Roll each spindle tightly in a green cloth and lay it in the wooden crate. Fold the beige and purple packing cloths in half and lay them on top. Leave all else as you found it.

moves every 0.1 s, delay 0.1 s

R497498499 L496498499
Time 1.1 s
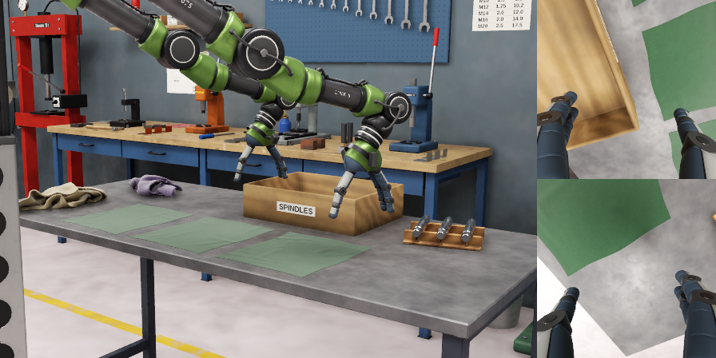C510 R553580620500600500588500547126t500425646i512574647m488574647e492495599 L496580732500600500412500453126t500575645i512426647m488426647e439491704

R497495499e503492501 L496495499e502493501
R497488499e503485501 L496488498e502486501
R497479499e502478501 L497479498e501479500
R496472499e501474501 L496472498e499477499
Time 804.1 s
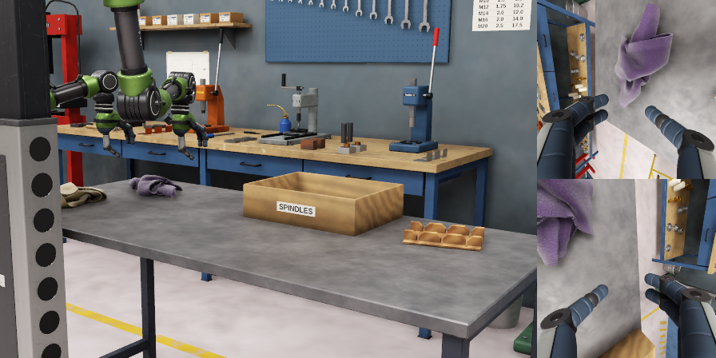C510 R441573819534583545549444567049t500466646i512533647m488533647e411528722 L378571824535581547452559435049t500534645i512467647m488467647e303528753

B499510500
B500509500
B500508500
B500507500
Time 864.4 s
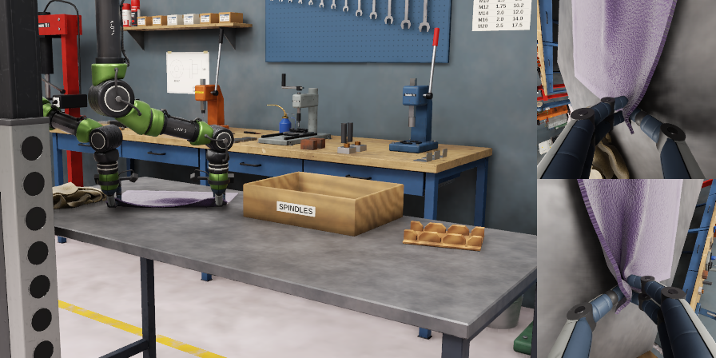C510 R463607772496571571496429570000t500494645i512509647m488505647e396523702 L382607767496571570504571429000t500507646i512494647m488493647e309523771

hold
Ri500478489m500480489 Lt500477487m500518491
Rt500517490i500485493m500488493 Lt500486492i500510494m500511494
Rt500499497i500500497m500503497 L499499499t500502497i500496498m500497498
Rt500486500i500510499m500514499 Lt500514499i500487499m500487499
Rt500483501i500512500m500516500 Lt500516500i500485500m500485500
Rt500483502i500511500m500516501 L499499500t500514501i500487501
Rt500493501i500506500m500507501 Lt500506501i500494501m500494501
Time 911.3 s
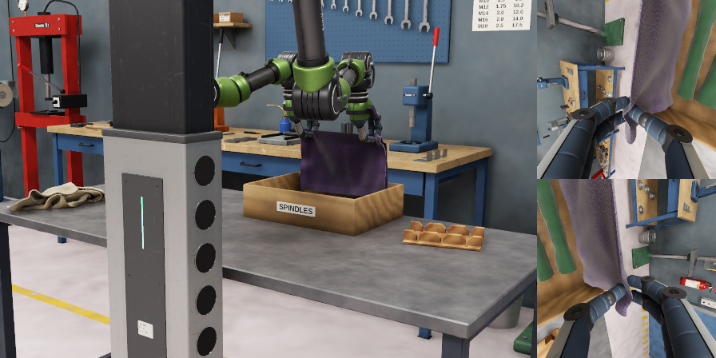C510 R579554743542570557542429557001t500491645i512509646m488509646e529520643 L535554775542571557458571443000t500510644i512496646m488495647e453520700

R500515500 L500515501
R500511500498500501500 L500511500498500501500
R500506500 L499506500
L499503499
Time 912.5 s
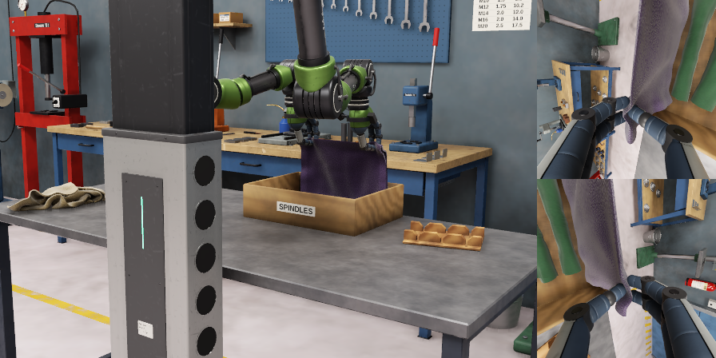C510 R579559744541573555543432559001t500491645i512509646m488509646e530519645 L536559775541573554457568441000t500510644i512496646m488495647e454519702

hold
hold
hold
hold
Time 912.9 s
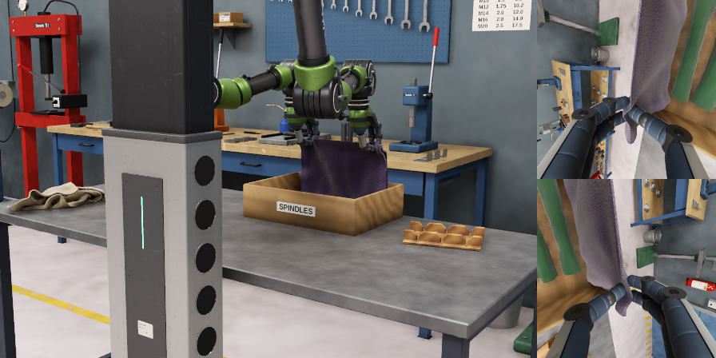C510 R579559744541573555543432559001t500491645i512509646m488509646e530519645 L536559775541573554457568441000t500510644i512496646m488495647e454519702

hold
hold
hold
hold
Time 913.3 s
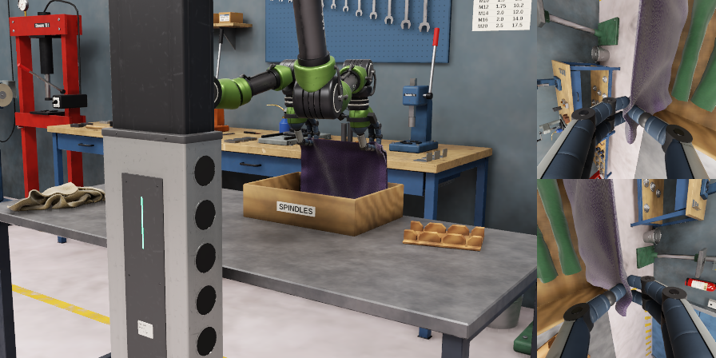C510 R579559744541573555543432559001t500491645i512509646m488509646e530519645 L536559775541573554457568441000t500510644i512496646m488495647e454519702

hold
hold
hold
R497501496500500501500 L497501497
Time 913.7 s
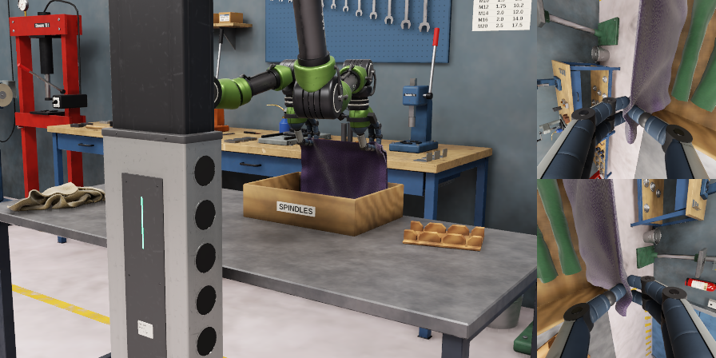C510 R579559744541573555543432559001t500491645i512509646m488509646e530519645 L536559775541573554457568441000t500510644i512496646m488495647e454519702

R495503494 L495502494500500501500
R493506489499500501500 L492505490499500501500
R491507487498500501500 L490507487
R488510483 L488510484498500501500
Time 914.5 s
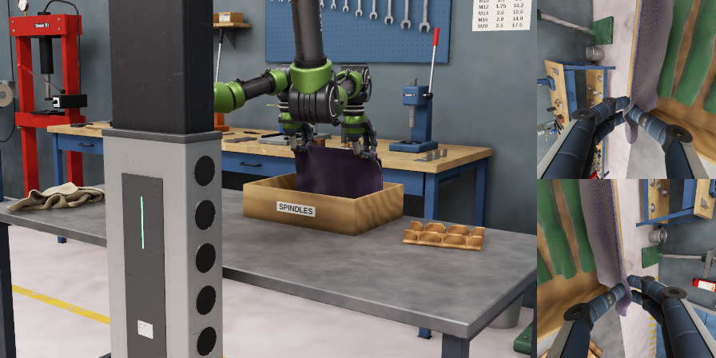C510 R573564736539576552545435561001t500491645i512509646m488509646e527521639 L530564768539576552455565439000t500510644i512496646m488495647e449521697

R486515481497500502500 L486515482497500502500
R487515482 L486516482497500502500
R487516482498500502500 L487516482497500502500
R487516483497500502500 L487516482497500502500
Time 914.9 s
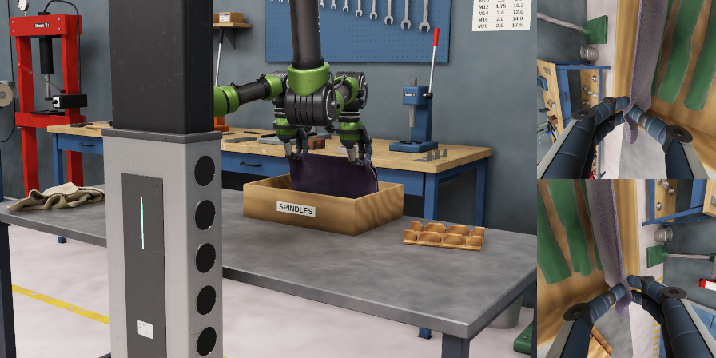C510 R570569731538578550546437562001t500491645i512509646m488509646e525523634 L526569763538578550454563437000t500510644i512496646m488495647e445522694

R487516483497500502500 L487516483498500502500
R488516483497499502500m500484493 L487516483498500502500
R488517483497499502500 L487516484498500502500
R488517483497500502500 L487517483497500502500
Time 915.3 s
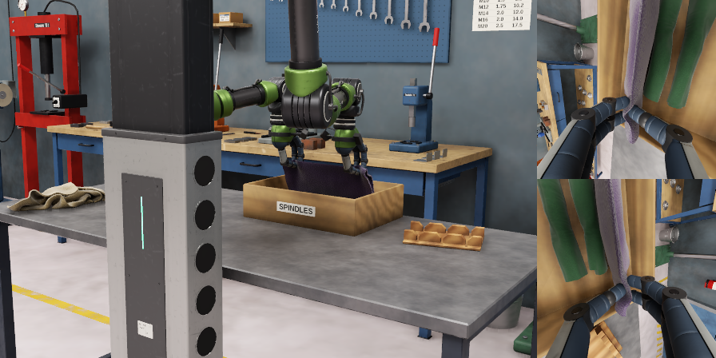C510 R565575725535580548548440565001t500491645i512509646m488509646e523523630 L522575757536580548452560436000t500510644i512496646m488495647e441523691

R488518483497500502500 L488518484497500502500
R488518484497500502500 L488519484497500502500
R489519484497500502500 L489519485497500502500
R489519485497500503500 L489519485496500503500
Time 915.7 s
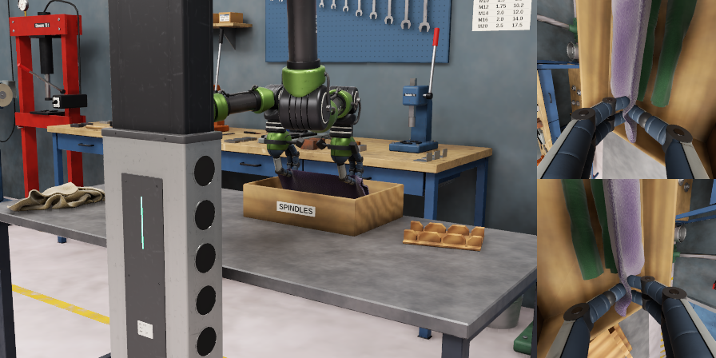C510 R561581720534583545549444567001t500491645i512509646m488509646e521524626 L518581752534583545451556434000t500510644i512496646m488495647e438524688

R489520485497500503500 L489519486496500503500
R490519486497500503500 L490519486496500503500
R491517488497500502500 L491517488497500502500
R493513490497500502500 L492514490
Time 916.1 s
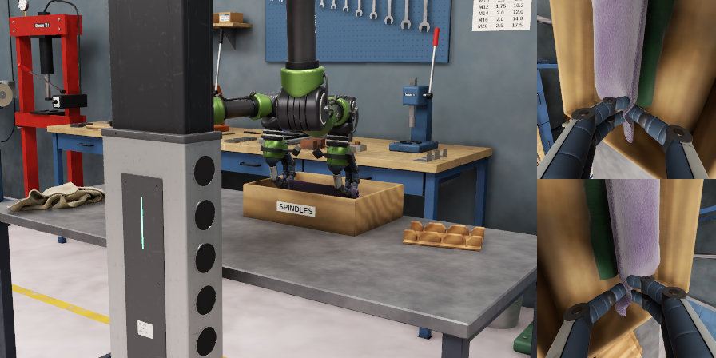C510 R558588715531585542551448568001t500491645i512509646m488509646e520524623 L515588747531585542449552431000t500510644i512496646m488495647e436524687

R494510492 L494510492498500501500
R496506495 L496506495
R498503497
hold
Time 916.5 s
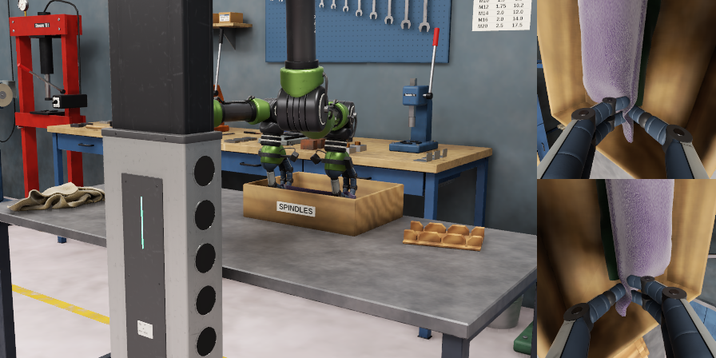C510 R556591713530587540552450570001t500491645i512509646m488509646e520524622 L513591745530587540448550430000t500510644i512496646m488495647e435524686

hold
L499499499
hold
Rt500517491i500488494m500487494 Lt500486493i500512494m500513493
Rt500504496i500499498m500498498 Lt500497498i500499498m500500498
Rt500489500i500511500m500510500 Lt500510501i500485500m500486500
Rt500484501i500515501m500515501 Lt500515502i500481501m500481500
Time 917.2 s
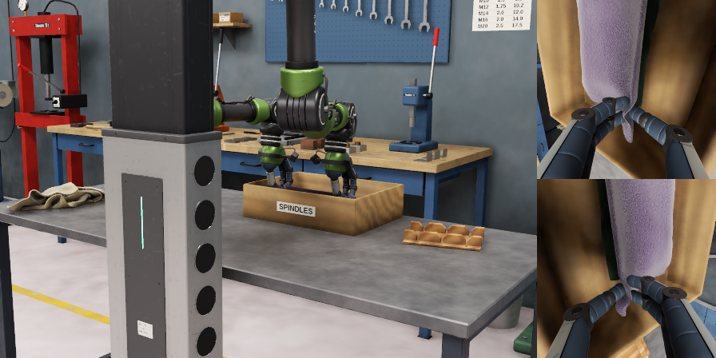C510 R556591713530587540552450570001t500491645i512509646m488509646e520524622 L513591745530587540448550430000t500510644i512495646m488495646e435524686

Rt500483501i500516501m500516501 Lt500516502i500481501m500481500
Rt500491501i500509501m500509501 Lt500509501i500490500m500489500
Rt500497500i500503500 Lt500503500i500496500m500496500
hold
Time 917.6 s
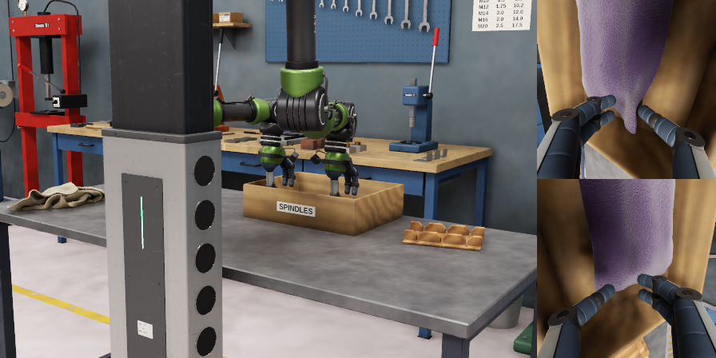C510 R556591713530587540552450570032t500474645i512524647m488524647e520524622 L513591745530587540448550430032t500526645i512476647m488476646e435524686

Rt500501500 Lt500499500m500501500
Li500501500
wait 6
R499499498499500501500 L499499499499500501500
R498498498497500502500 L498499498497500502500
R498498497495500504500 L498498497495500504500
R497497497493500505500 L498498497493500505500
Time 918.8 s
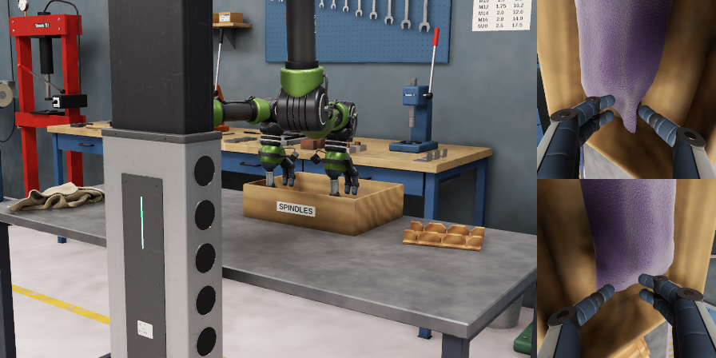C510 R556591713529588539552452570032t500475645i512525646m488524647e520524622 L513591745529588538448548429032t500525645i512476647m488476646e435524686

R497497496491500507500 L498497496492500507500
R497496496490500507500 L497496496490500508500
R497496496489500508500 L496495496490500508500
R497494496490500507500 L497494496490500507500
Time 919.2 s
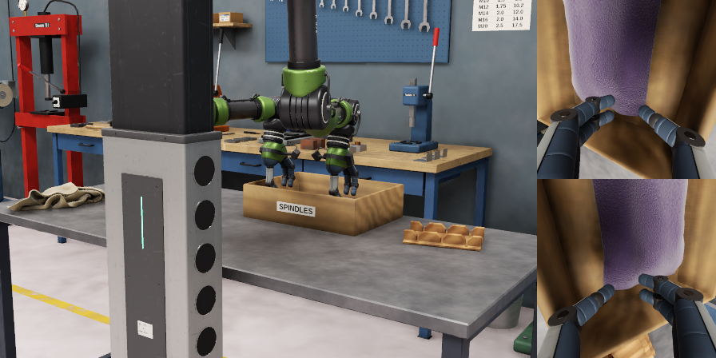C510 R555590711522593530555463575032t500475645i512525646m488524647e521524627 L512590743522593530445537425031t500525645i512476647m488476646e439524689

R496490496495500504500 L497490495495500503500
R496485495501500499500 L497485495501500499500
R497481495506500495500 L496480495506500496500
R497479495508500494500 L496478495508500494500
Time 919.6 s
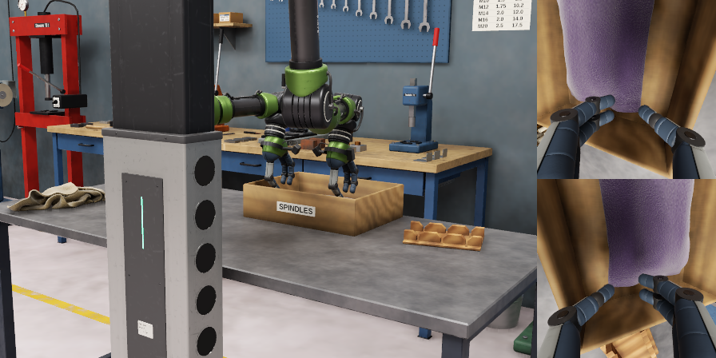C510 R554587710519595525556469576032t500475645i512525646m488524647e523523630 L511587742519595525443532424031t500525645i512476647m488476646e441523691

R497478496509500494500 L497478496509500494500
R497478497508500494500 L497479497508500494500
R498478498508500494500 L498479498508500494500
R499479498508500494500 L498479498508500494500
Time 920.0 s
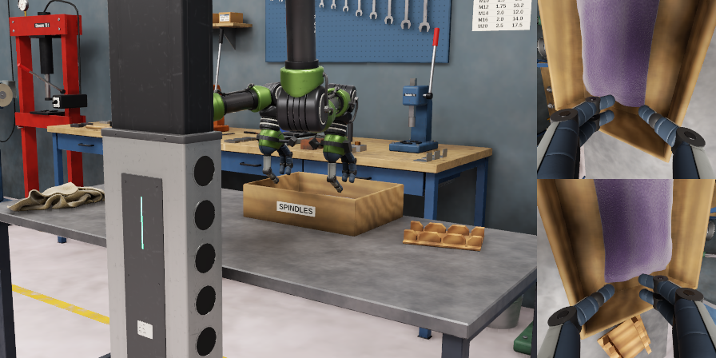C510 R554580709525591534554458573032t500475645i512525646m488524647e520524623 L510580741525591534446542427031t500525645i512476647m488476646e436524686

R498480497507500494500 L498480498508500494500
R498481497507500495500 L498481497507500495500
R497484497505500496500 L498485497505500496500
R498488498504500497500 L499488497504500497500
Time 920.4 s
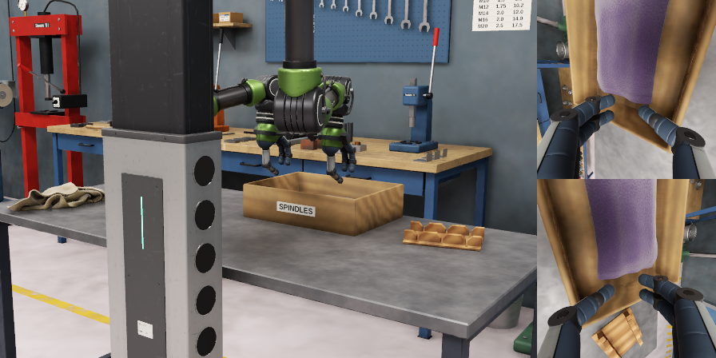C510 R553574709531586541551449569032t500475645i512525646m488524647e518525617 L510574741531586541449551431031t500525645i512476647m488476646e431525683

R499493498503500498500 L499493499
R500497499
hold
hold
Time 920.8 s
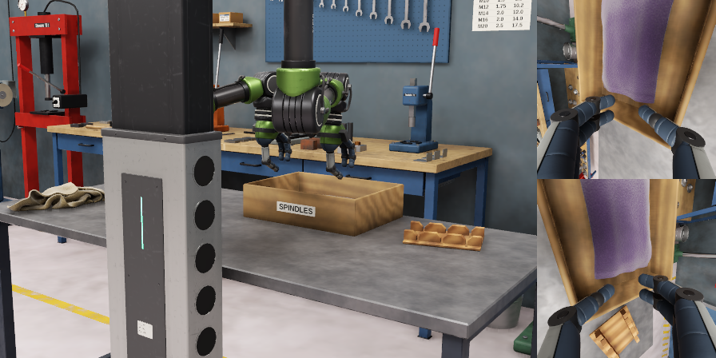C510 R553571709532584544550445567032t500475645i512525646m488524647e517525615 L510572741532584543450554433031t500525645i512476647m488476646e429525682

hold
hold
B500503500
B499510500
B497518500
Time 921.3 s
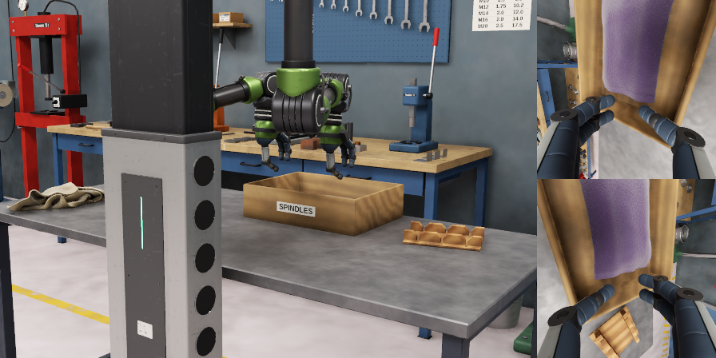C510 R553572709532584544550445567032t500475645i512525646m488524647e517525615 L510572741532584543450554433031t500525645i512476647m488476646e428525682

B496525500
B496532500
B495539500
B494546501
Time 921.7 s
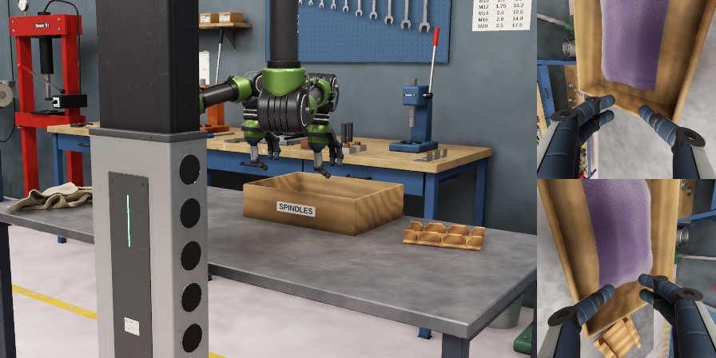C510 R543571714532584544550445567032t500475645i512525646m488524647e509525619 L500571746532584543450554433031t500525645i512476647m488476646e420525686

B493551501
B493556500
B492560500
B491565501
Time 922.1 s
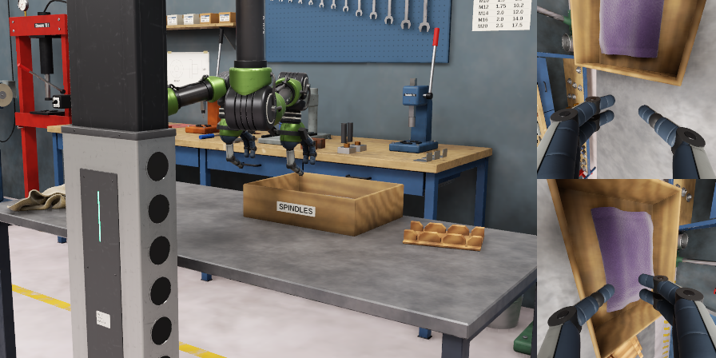C510 R524572725532584544550445567032t500475645i512525646m488524647e491525629 L481572757532584543450554433031t500525645i512476647m488476646e402525696

B491568501
B491570500
B491571500
B490572501
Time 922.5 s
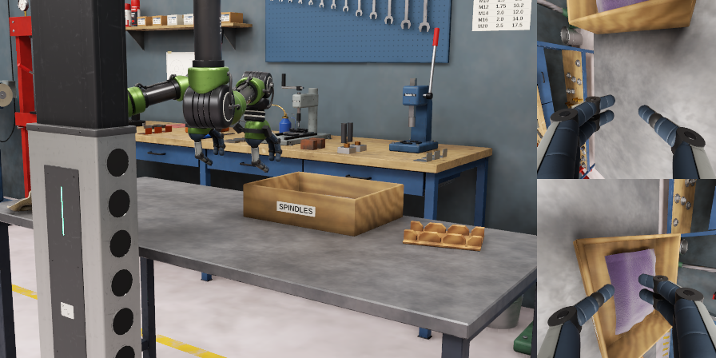C510 R499571739532584544550445567032t500475645i512525646m488524647e466525643 L456572771532584543450554432031t500525645i512476647m488476646e378525710

B490573501
B490572501
B491570500
B491568500
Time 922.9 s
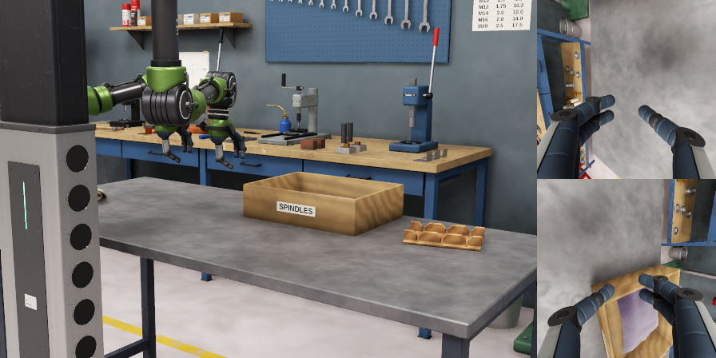C510 R473571754532584544550445568032t500475645i512525646m488524647e440525657 L429572785532584543450554432031t500525645i512476647m488476646e352525724

B491565500
B492561501
B493556501
B493552501
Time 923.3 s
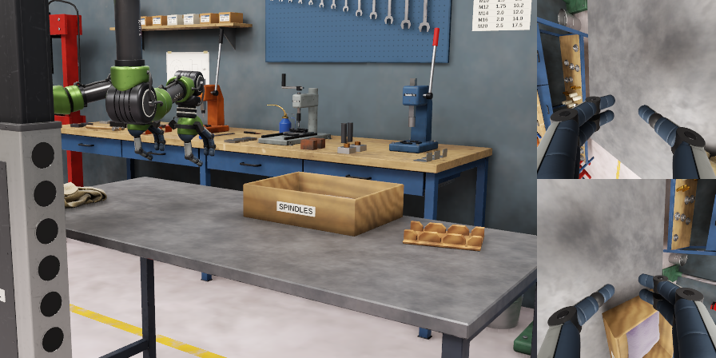C510 R452571765532584544549445568032t500475645i512525646m488524647e416525670 L408572797532584543450554432031t500525645i512476647m488476646e328525737

B493546500
B495540500
B496533500
B497526500
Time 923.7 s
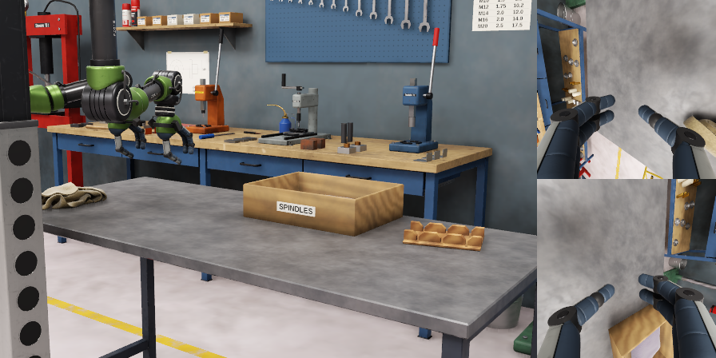C510 R433571776532584544549445568032t500475645i512525646m488524647e399525680 L389572807532584543450554432031t500525645i512476647m488476646e311525747

B497518500
B498511500
hold
hold
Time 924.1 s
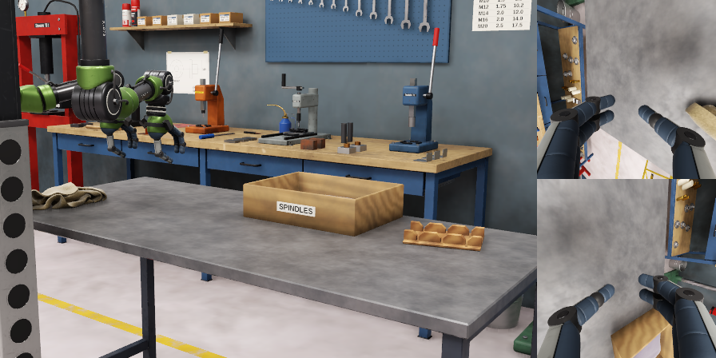C510 R427571779532584544549445568032t500475645i512525646m488524647e392525684 L383572811532584543450554432031t500525645i512476647m488476646e303525751

hold
hold
hold
hold
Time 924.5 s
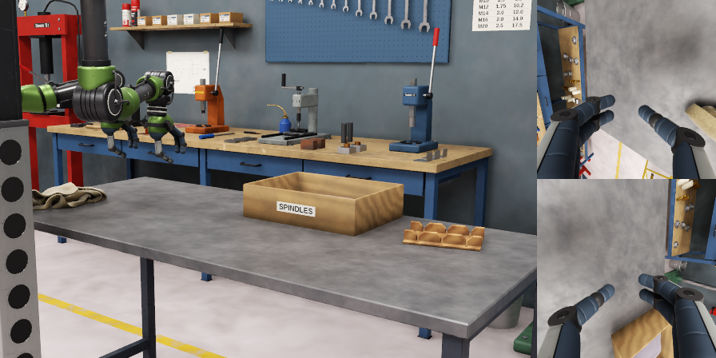C510 R428572778532584544549445568032t500475645i512525646m488524647e392525684 L384572810532584544450554432031t500525645i512476647m488476646e303525751

R494500501500497500500t500494500i500505500m500505500 L497499502
R491500501501494500500 L495499503500501499500
R485501502501489500500i500505500m500505500 L493499506
R480501502501486500500 L491498508501502498500
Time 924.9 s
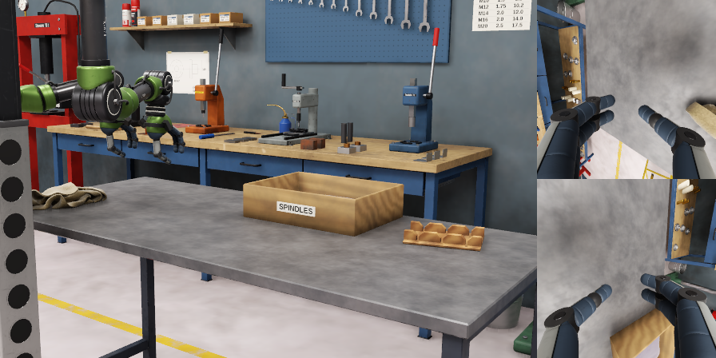C510 R426572779530584546547445569041t500470646i512528647m488528647e392525684 L383571811533584543450554432031t500525645i512476647m488476646e303525751

R474502503501482500500 L489498510501503498500
R471502503501479500500 L486498512501503498500
R469502503502478500500 L485498513501503498500
R468502502502477500500 L484498513501503498500
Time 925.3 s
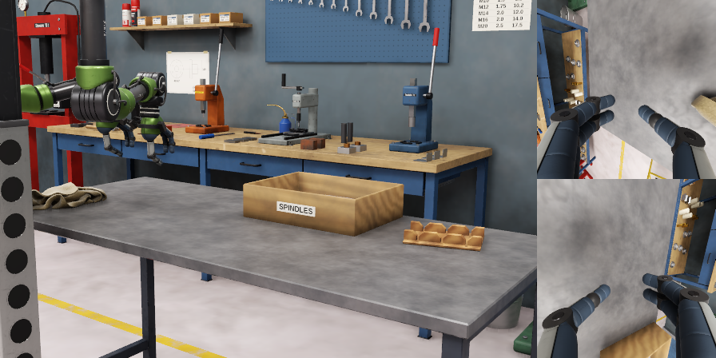C510 R418572780521583551532445577043t500469646i512530647m488530647e391525682 L380571815536583543449556434031t500525645i512476647m488476646e301525749

R468503500502478500500 L484497512501503498500
R468503498501478500500 L484497511501503498500
R468503497501478500500 L484497511501503498500
R469502496501477500500 L484497511501503498500
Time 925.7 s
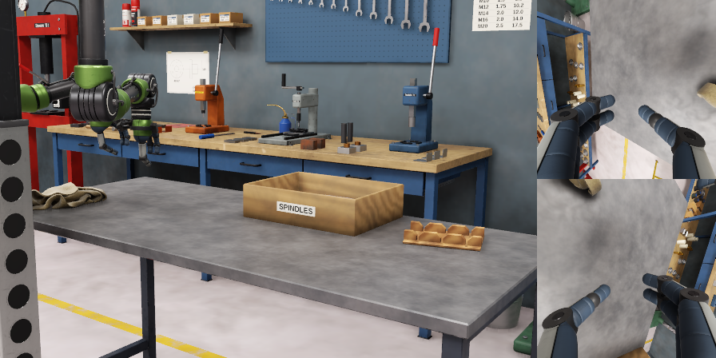C510 R407573781507582556512443581044t500469646i512530647m488530647e391524679 L375570819539582542448558436031t500525645i512476647m488476646e300525748

R469502495501477500500 L483497510502503498500
R469502494501477500500 L483497509502503498500
R469502492501478500500 L483497509502503498500
R469502491501478500500 L483497509502503499500
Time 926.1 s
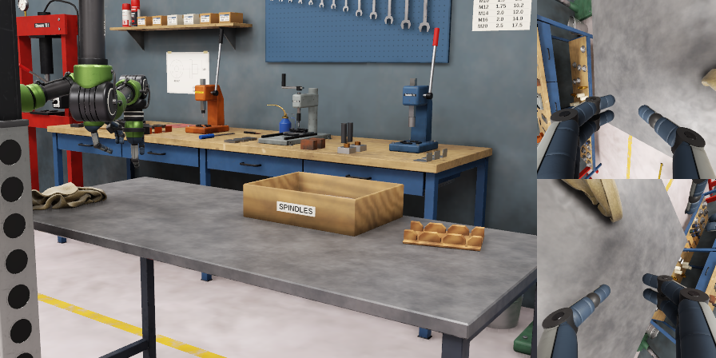C510 R397574779493582557491442581044t500469646i512530647m488530647e391524676 L370570822543580542448560439031t500525645i512476647m488476646e298524746

R470503491501478500500 L482497508502503499500
R471504491501477500500 L482497508502503499500
R471506492501477500500 L481497507502503499500
R471507493500477500500 L481497507502503499500
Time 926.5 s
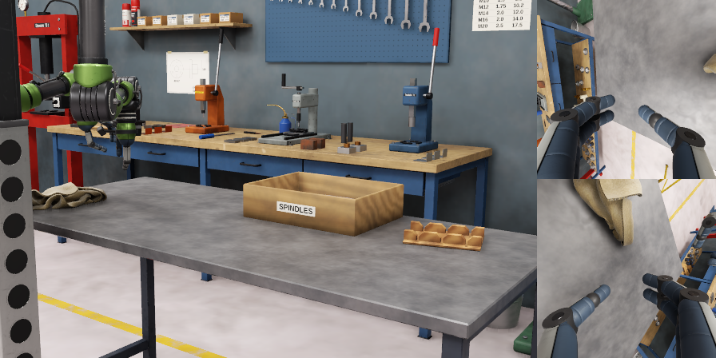C510 R387575777479581554471442576044t500469646i512530647m488530647e392524674 L364569825545579542446562442031t500525645i512476647m488476646e298524743

R471509495500477500500 L481497506502503499500
R472509496500478499500 L481496505502503499500
R473510495500478499500 L481496505502503499500
R474510495500478500500 L481496504502503499500
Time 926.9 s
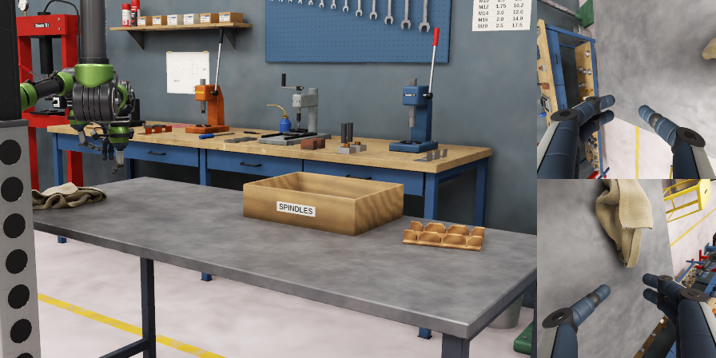C510 R377578775466581547452442566044t500469646i512530647m488530647e393524674 L358568828548577542445563445031t500525645i512476647m488476646e297524741

R474511493500477500500 L481497504502503499500
R474511492500477500500 L481497503502503499500
R475511492500477500500 L480496503502503499500
R476510491499478500500 L480496502502503500500
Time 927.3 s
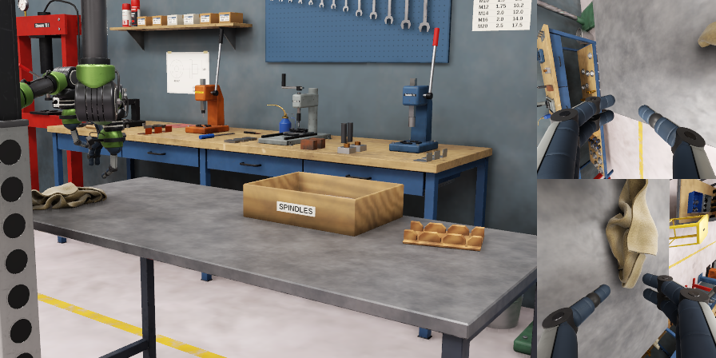C510 R368582773455581537437442552044t500469646i512530647m488530647e393524676 L352567829550576542444565449031t500525645i512476647m488476646e297524738

R478510491499479500500 L481496501503503500500
R480509490500481499500 L483497501
R484507491500485499500 L486497501502502500500
R488505492500488500500 L490498500
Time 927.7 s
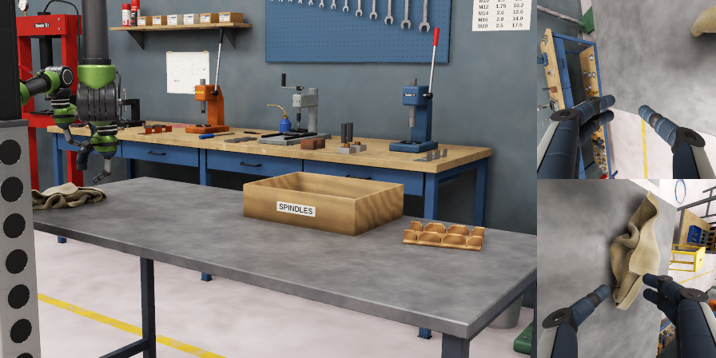C510 R361585770449582525426443536044t500469646i512530647m488530647e394524678 L346566830552575542443567452031t500525645i512476647m488476646e297523735

R493503495 L494499499501501500500
R496501498500496500500
hold
hold
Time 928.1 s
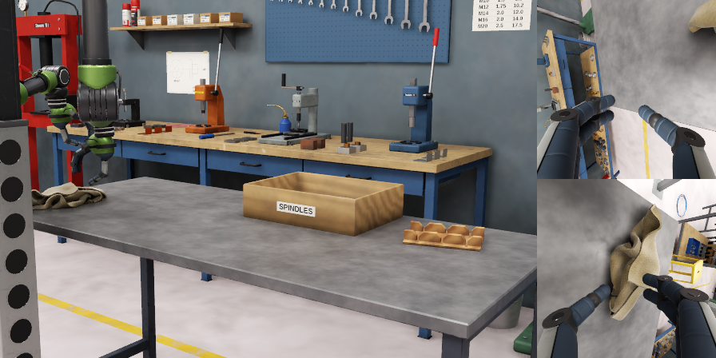C510 R359587769447582521424443530044t500469646i512530647m488530647e394524678 L344566830552574542442567453031t500525645i512476647m488476646e297523734

R500500499
hold
R499501499t500502500i500499500m500498500
R498501500499501499500t500509498i500494499m500493498
R495503502499501497500t500502500i500498500m500497500
R493504505498501495500t500509497i500492498m500492498
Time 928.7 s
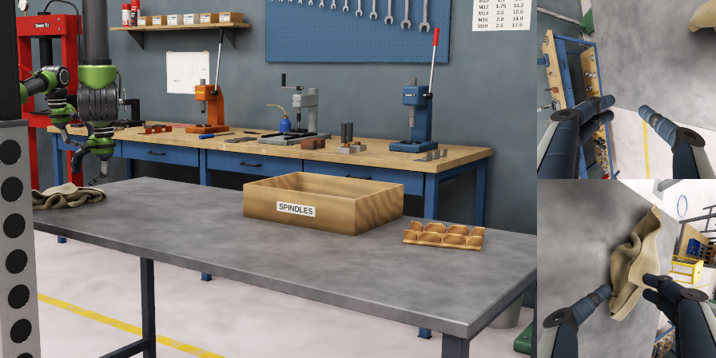C510 R359587769447582521423443530042t500470645i512530647m488529647e394524679 L344566830552574542442567453031t500525645i512476647m488476646e297523734

R490506506498501494500t500499501i500499501m500500501
R488507507497502493500
R488509507497502493500i500502501
R487509508497502492500
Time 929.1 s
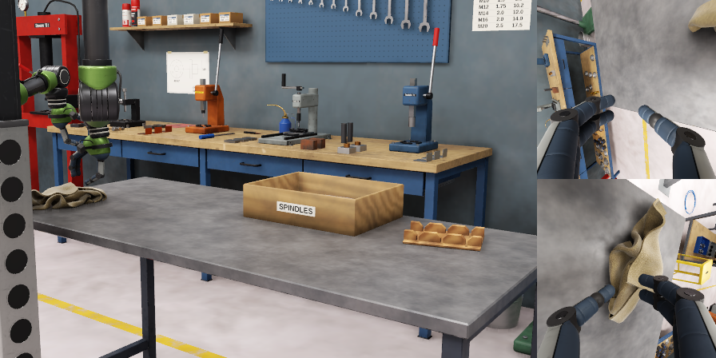C510 R356589771452586519421449532033t500475645i512525647m488525647e393525683 L344566830552574542442567453031t500525645i512476647m488476646e297523734

R487509508497502492500t500499500m500501500
R487509508496502492500
R489510507497502493500
R491512505497501494500
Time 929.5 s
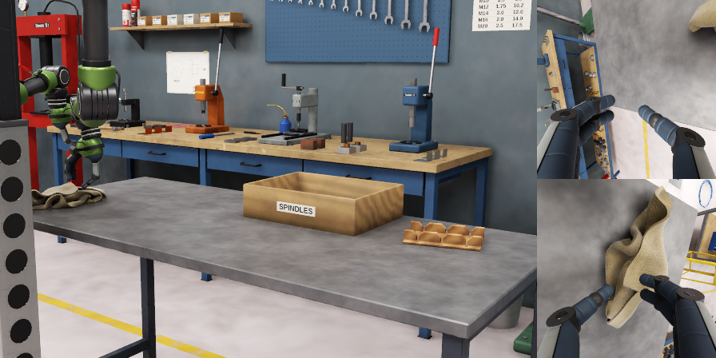C510 R352592773461590517417457536035t500473645i512526647m488526647e390525690 L344566830552574542442567453031t500525645i512476647m488476646e297523734

R494513503
R496514501
R499513500
R500510499
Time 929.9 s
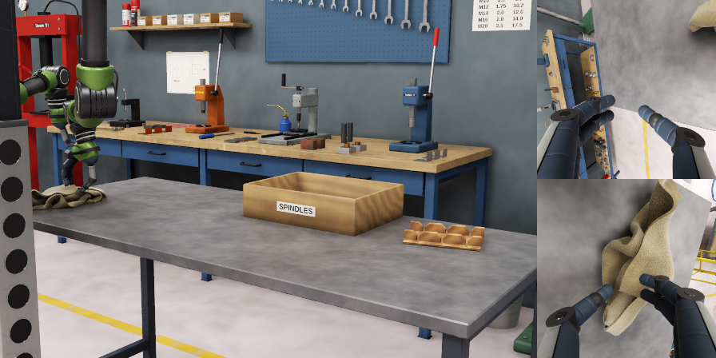C510 R350596775466593515415463538036t500473645i512526647m488526647e388524695 L344566830552574542442567453031t500525645i512476647m488476646e297523734

R500507499
hold
hold
hold
